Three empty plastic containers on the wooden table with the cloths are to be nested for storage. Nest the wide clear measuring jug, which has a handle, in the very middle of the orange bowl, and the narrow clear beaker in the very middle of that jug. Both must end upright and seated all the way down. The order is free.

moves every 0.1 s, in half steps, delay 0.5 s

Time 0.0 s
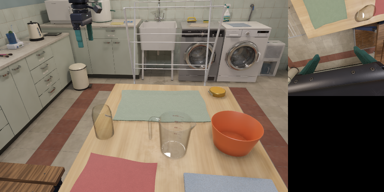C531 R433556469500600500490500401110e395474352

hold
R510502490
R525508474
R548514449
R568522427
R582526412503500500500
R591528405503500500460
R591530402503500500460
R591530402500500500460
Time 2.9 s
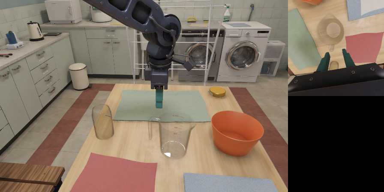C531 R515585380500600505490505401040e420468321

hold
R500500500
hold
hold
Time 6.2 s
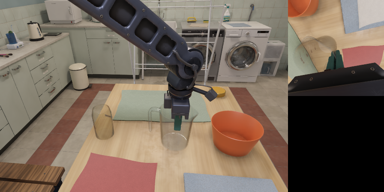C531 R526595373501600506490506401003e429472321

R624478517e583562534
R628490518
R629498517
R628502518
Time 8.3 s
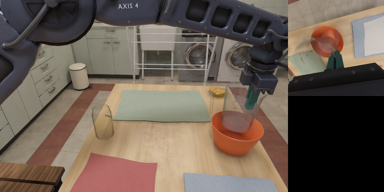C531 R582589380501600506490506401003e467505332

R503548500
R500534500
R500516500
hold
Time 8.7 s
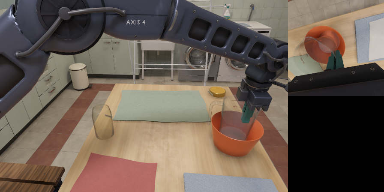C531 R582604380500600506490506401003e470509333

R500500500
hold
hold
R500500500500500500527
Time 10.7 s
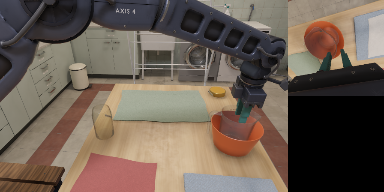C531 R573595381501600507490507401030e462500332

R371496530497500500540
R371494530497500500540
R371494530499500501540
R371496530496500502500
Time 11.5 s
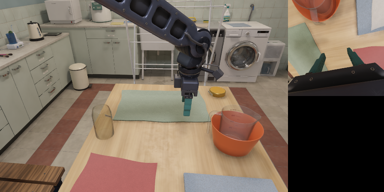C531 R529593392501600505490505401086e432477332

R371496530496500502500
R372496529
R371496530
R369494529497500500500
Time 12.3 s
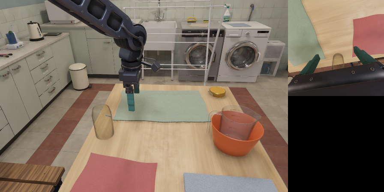C531 R484592403501600502489502401109e408466328

R440538515
R472536507
R490522502
hold
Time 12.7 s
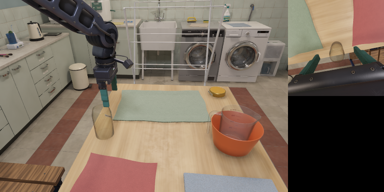C531 R462592409501600500489501401109e399463326

hold
hold
R501526501
R501552501e511514532
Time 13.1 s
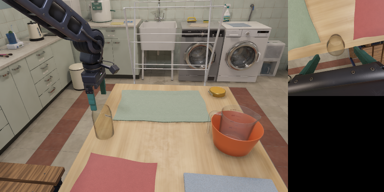C531 R454598411500600500489500401109e398463328

R500570500
R499562499
R500540500
R500518500
hold
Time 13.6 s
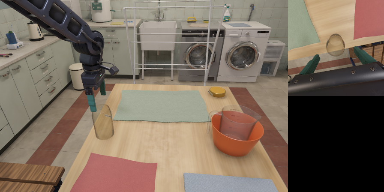C531 R454600411500600500489500401109e399464330

R500500500500500500460
R500500500500500500460
R500500500500500500460
hold
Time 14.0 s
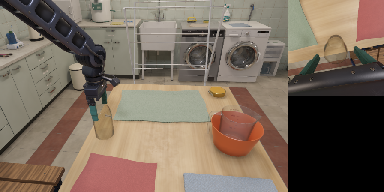C531 R454610411500600500489500401109e401467335

R500498500500500500460
R500500500500500500490
R500500500500500500490
R500500500500500500490
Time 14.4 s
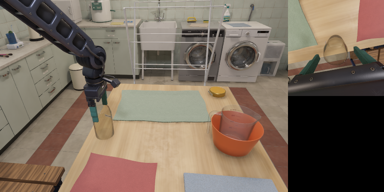C531 R454610411500600500489500401088e401467335

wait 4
R500476500
R500450500
R500414500
R503392500
R508376500
R518370498
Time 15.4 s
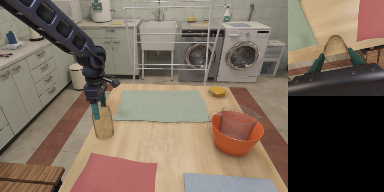C531 R454610411500600500489500401075e401467334

R535374497
R553382492
R576398492
R593414488
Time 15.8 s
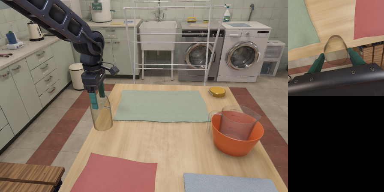C531 R454593411500600500489500401075e396462326

R611436486
R620456486
R628476485
R631488485e557524539
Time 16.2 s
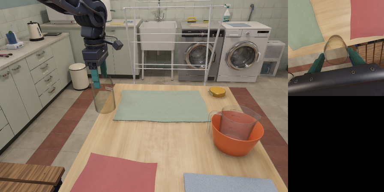C531 R462572410500600500490500401075e394460319

R632494484
R631498485
R632500484
R632500484
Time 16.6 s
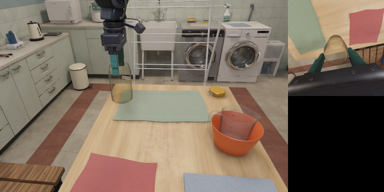C531 R482563407500600500489500401075e401462321

R632500484
R631500485
R631500485
R631500485
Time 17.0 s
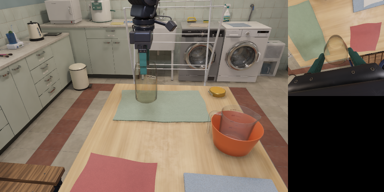C531 R506562404500600500489500401075e413467328

R632500484
R632500484
R632500484
R631500485
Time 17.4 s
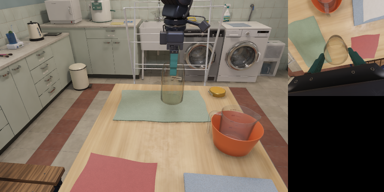C531 R529562401500600500489500401075e427475333

R631502485
R628504485
R618518484
R600532486
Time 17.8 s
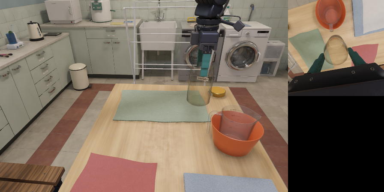C531 R552562398500600500489500401075e444487337

R569542490
R537542496
R514528499
hold
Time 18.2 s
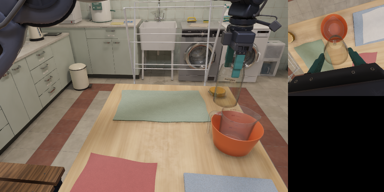C531 R574563395500600500490500401075e462504339

hold
hold
hold
hold
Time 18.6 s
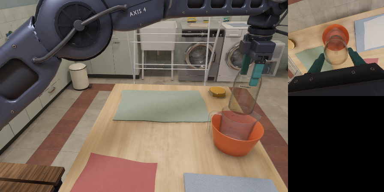C531 R583570394500600500489500401075e470514340

R499520499
R496544499
R496570499e493498510
R497582500
R500588500
R500590500
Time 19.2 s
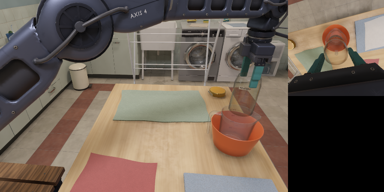C531 R584570394500600500489500401075e470514340

R500590500
R500588500
R499584499
R499574499
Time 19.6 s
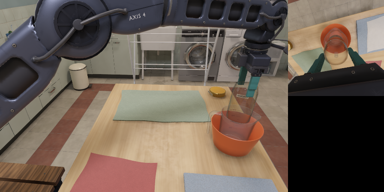C531 R583582394500600500490500401075e469514342

R500558500
R500540500
hold
hold
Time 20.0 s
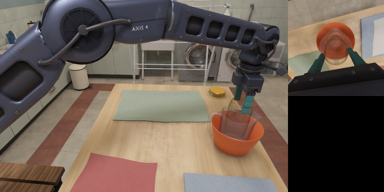C531 R583598394500600500489500401075e471517343

R500500500
hold
hold
R500500500500500500510
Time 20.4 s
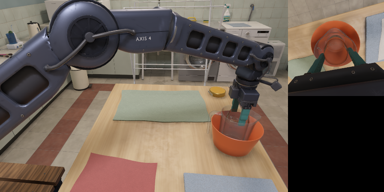C531 R583608394500600500489500401075e472519344

R500500500500500500505
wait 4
R500492500
R500476500
R500452500
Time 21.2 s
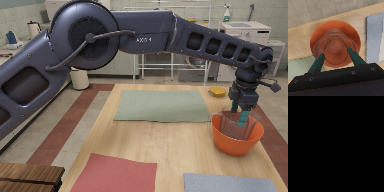C531 R583608394500600500489500401084e472519344

R500428500
R496410499
R488402495
R476402488
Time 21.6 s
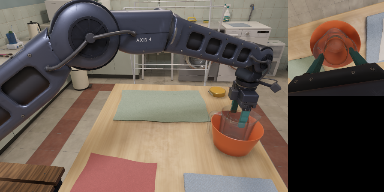C531 R583607394500600500489500401080e472519344

R460410479
R452428475499500501530
R454444476
R467466483
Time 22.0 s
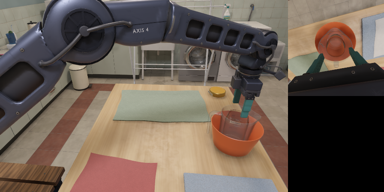C531 R582593393500600500489500401080e470515342

R481482491500500500500
hold
R500498500
hold
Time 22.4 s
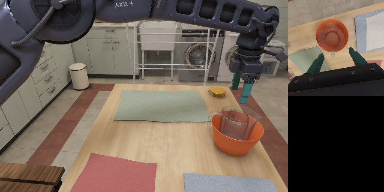C531 R575580390500600500489500401080e462504339

hold
hold
hold
hold
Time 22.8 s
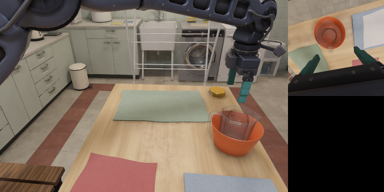C531 R573577389500600500489500401110e460501338

hold
hold
hold
hold
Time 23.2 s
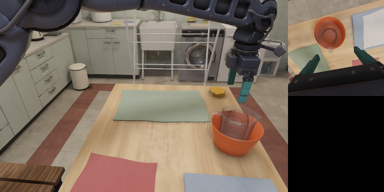C531 R573577389500600500489500401110e460501338

hold
hold
hold
hold
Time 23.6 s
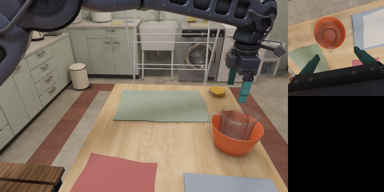C531 R573577389500600500489500401110e460501338

done
